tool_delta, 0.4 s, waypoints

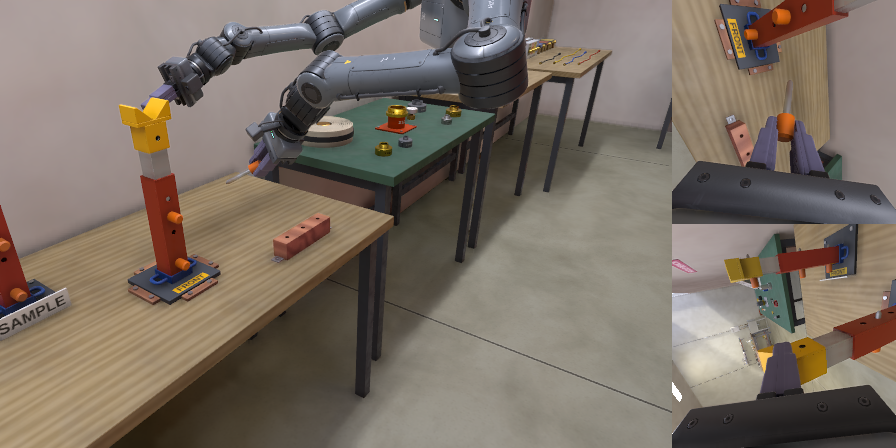R -390 237 1018, -52 38 -77, 22 92 31, 0. L -165 359 991, -55 75 38, -38 -62 68, 20. Base. Camera 629, 0 45 89, 100 -1 0

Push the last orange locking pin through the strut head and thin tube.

R493500510500500500501 L559498479493504535480 B500500500
